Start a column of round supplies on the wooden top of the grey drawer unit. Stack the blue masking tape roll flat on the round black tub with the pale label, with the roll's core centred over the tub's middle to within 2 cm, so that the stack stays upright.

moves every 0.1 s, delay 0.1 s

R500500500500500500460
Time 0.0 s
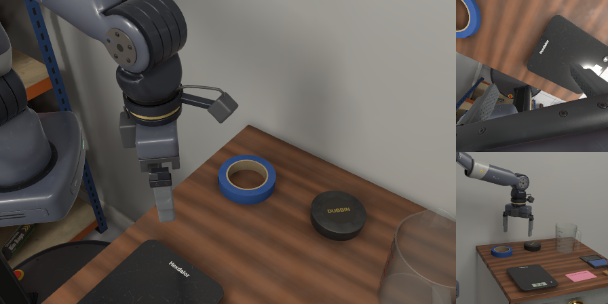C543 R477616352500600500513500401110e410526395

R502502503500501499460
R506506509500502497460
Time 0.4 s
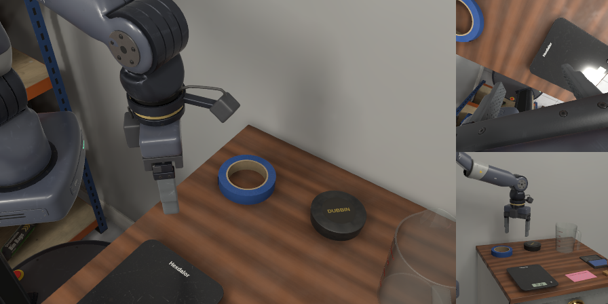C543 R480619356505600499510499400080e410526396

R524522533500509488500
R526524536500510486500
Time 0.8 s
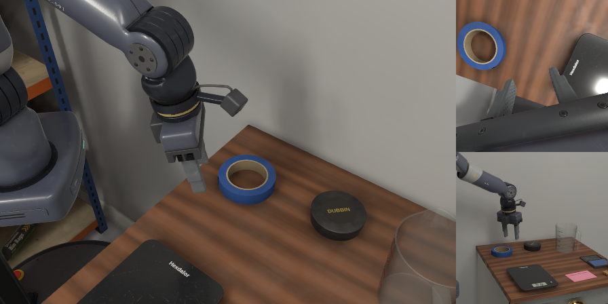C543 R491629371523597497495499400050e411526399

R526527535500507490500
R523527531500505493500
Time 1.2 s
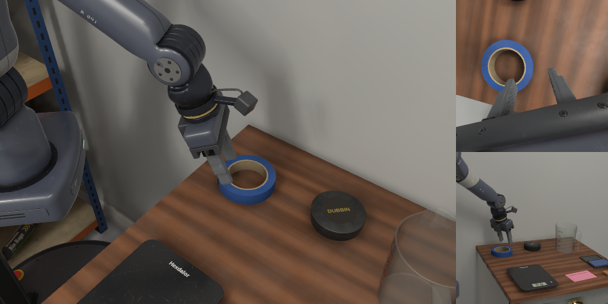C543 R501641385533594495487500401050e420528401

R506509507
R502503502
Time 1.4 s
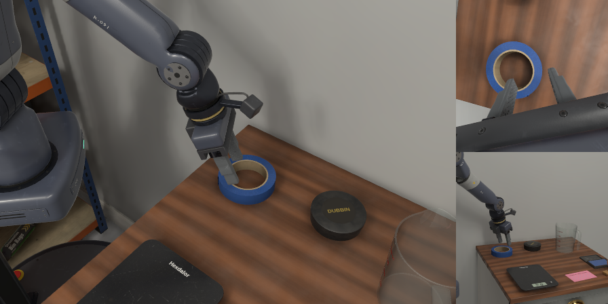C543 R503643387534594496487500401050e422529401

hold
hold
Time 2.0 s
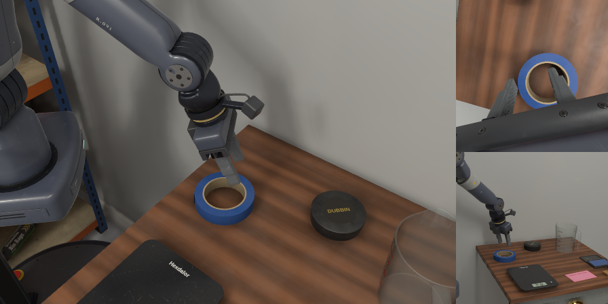C543 R503643387534594496487500401050e423529401

hold
R495500493
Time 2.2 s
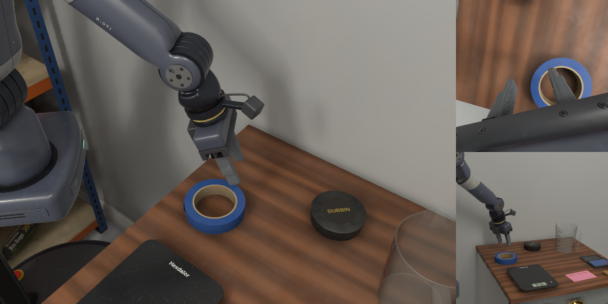C543 R503643387534594496487500401050e423529401

R489501485
R481502475
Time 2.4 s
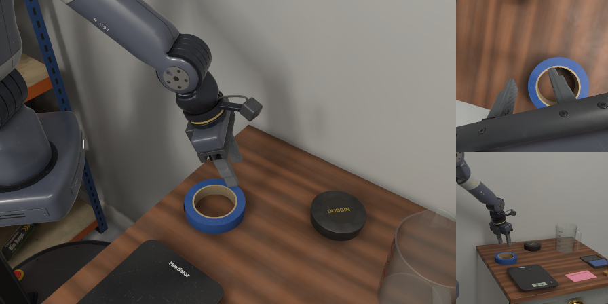C543 R501643383534594496487500401050e421529400

R477505468
R481510470
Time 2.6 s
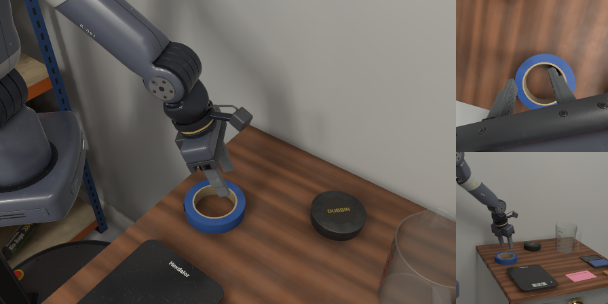C543 R496644377534594496487500401050e419528398

R488516476
R498520487499500500500
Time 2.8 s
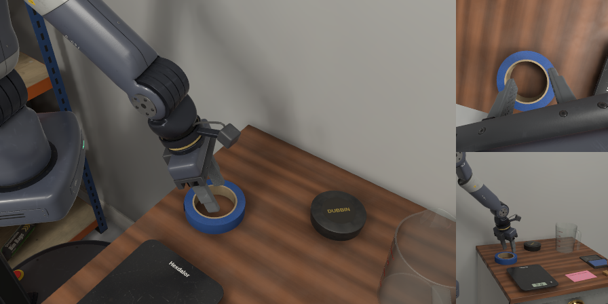C543 R493648371534594496487500401050e421529395

R504520495499500500460
R506518499500500500460
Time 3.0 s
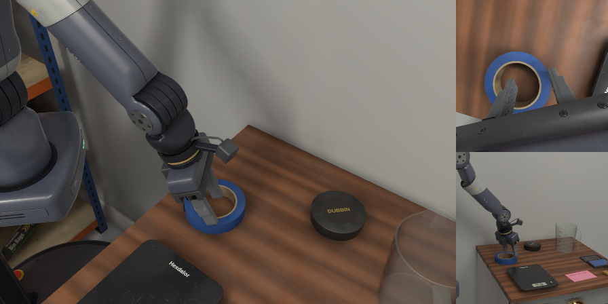C543 R494652370534594495487500401047e425531393

R505514500500500500460
R502514501501500500462
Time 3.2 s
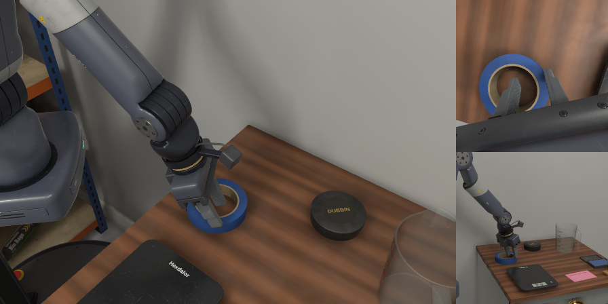C543 R495653369535594494487499401030e426531393

hold
hold
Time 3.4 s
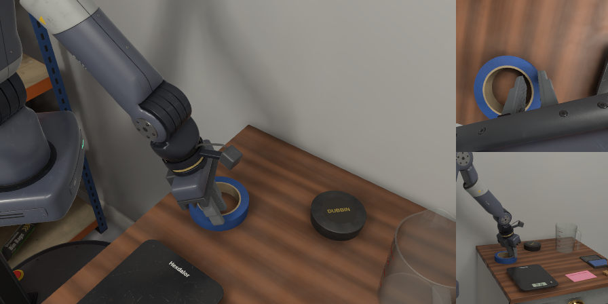C543 R495653368536593494487498401013e426531392

R499514506502500502500
hold
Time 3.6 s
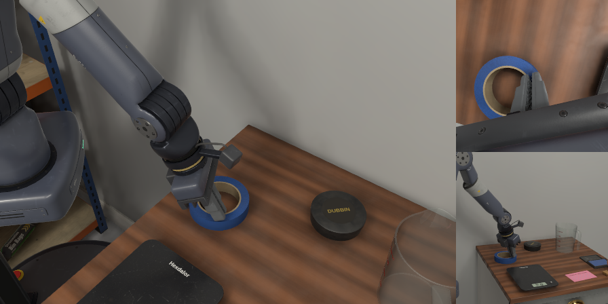C543 R495653369536593494487499401000e426531393

hold
R497502501501500501500
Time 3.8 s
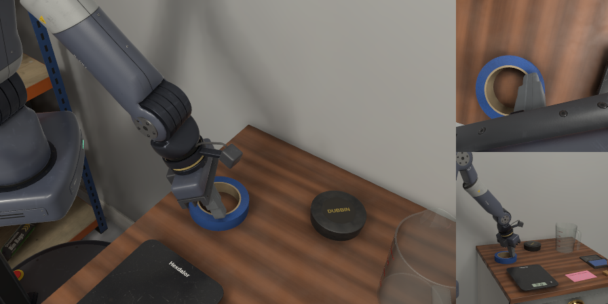C543 R495653369536593494487499401000e426531393

R495490501500500500540
R493480502500500500540
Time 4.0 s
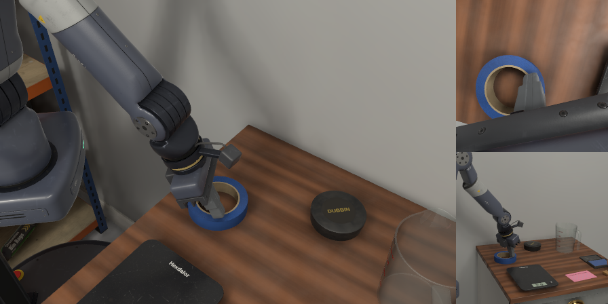C543 R494651369535593494487499401003e424531394

R490477505501500501540
R491488507501500501538
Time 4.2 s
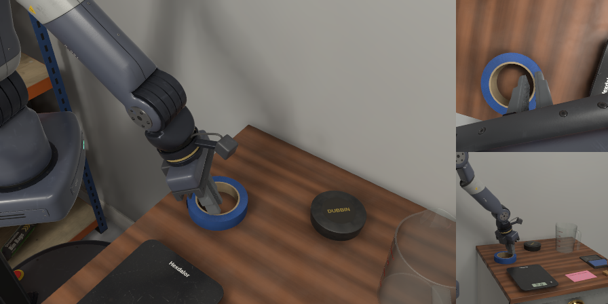C543 R492646371535594495487499401025e419528396

R493498507
R496502504
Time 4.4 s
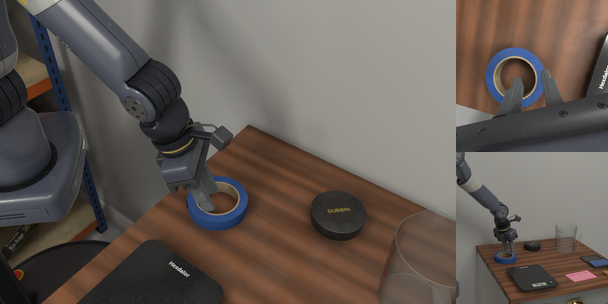C543 R491646372534594495487499401039e417528396

hold
hold
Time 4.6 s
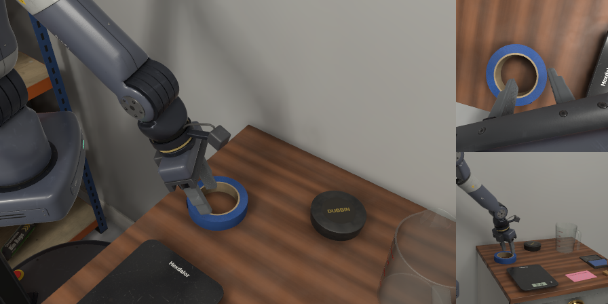C543 R490646372534594495487499401050e417528396

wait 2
R500504496501500500500
R501510493
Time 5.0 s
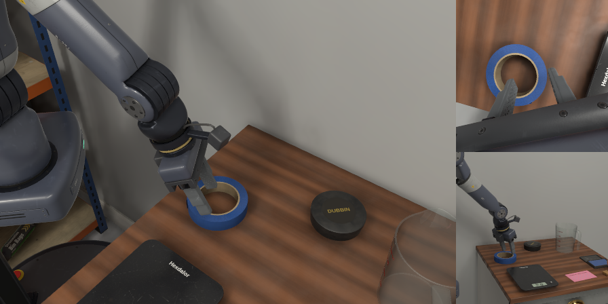C543 R490646372534594495487500401050e418528396

R503517491
R505520491500500501460
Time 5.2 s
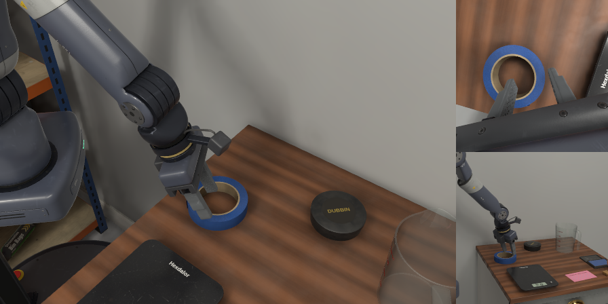C543 R491649370534594496487500401050e422529394

R505518494500500501460
R504514497500500500460
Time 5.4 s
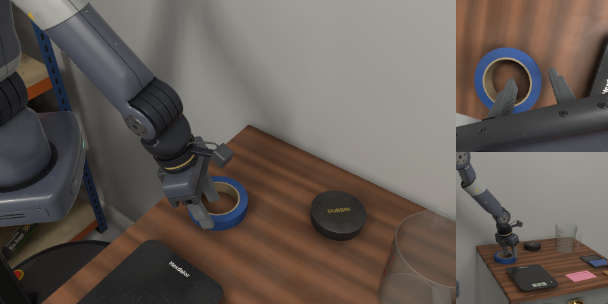C543 R492654368533594496487500401044e426532392

R502507499500500499461
R500502500
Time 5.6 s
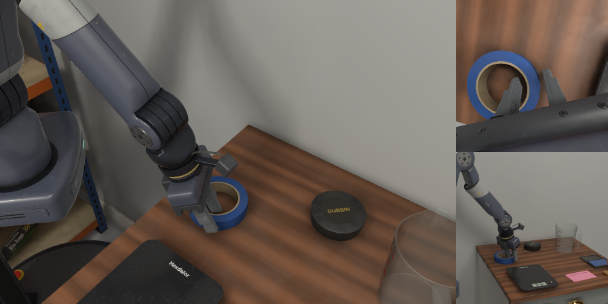C543 R493656368534594496487500401026e427532391

hold
hold
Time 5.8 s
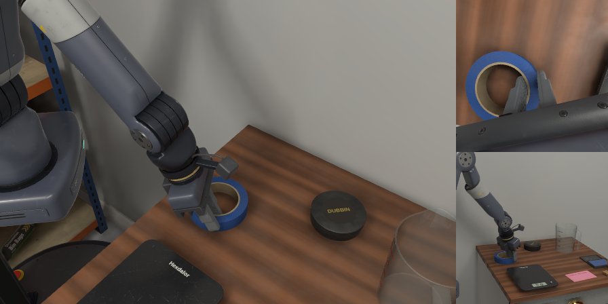C543 R493657368534594496487500401018e427532391

hold
hold
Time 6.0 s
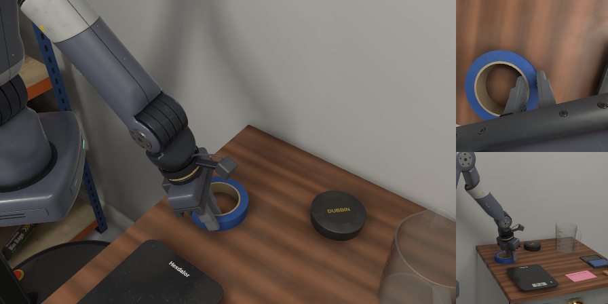C543 R493657368534594496487500401017e427532391

R500493500
R502484500
R508473499
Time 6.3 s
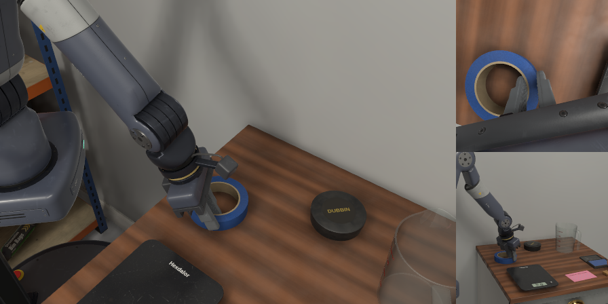C543 R493655368534594496487500401017e425531392

R516466497
R530471495
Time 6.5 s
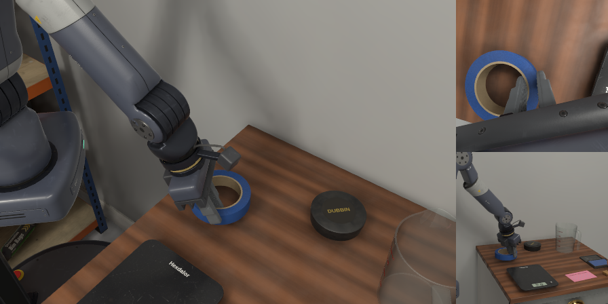C543 R496648368534594496487500401017e422530393

R542480494
R549489493
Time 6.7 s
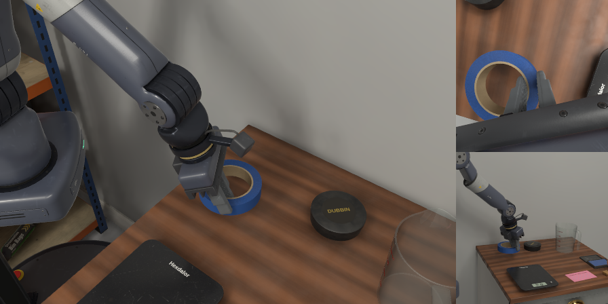C543 R506642366534594496487500401017e426531393

R550495492500500500500
R550499492
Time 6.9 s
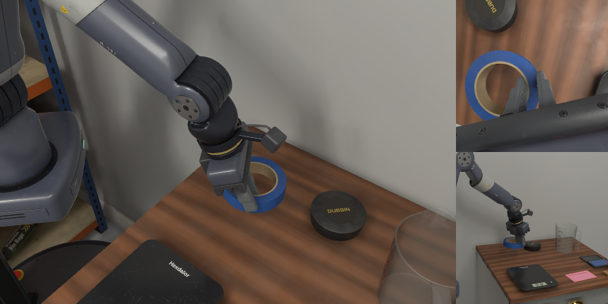C543 R515641365533594496487500401017e433535391

R549501492
R546502493
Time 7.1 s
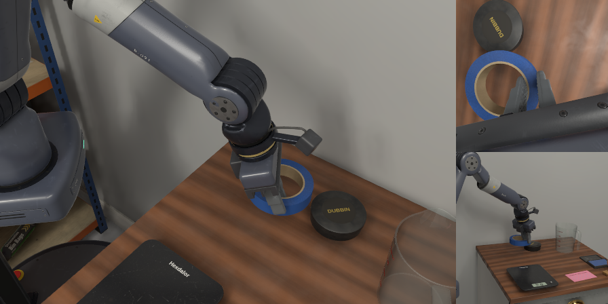C543 R526641363533594496487500401017e441541389

R541503494
R530503495
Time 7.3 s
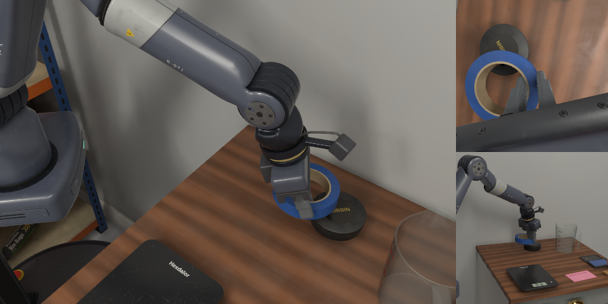C543 R538642361533594496487500401017e447546388

R519502497
R508500499
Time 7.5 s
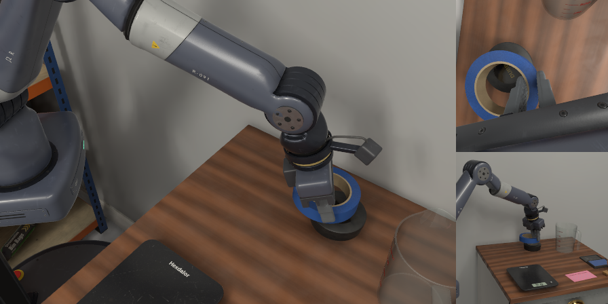C543 R542643360533594496487500401017e451549387

R502499500
hold
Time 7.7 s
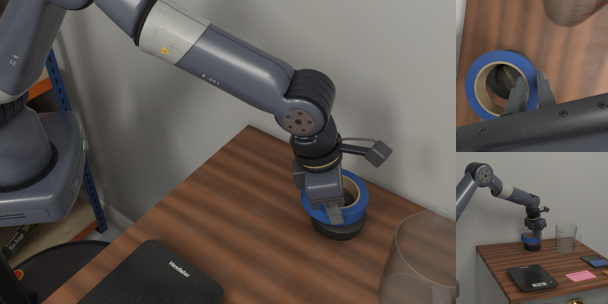C543 R543643360533594496487500401017e451550387

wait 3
R498498500
hold
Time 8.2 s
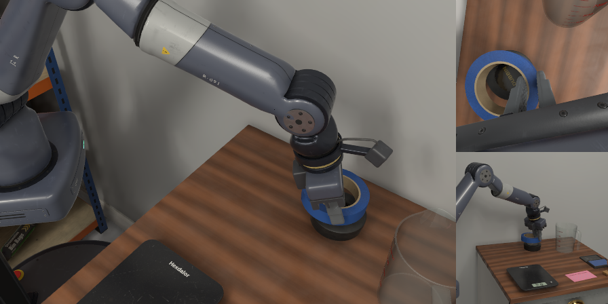C543 R543643360534594496487500401017e451550387

hold
hold
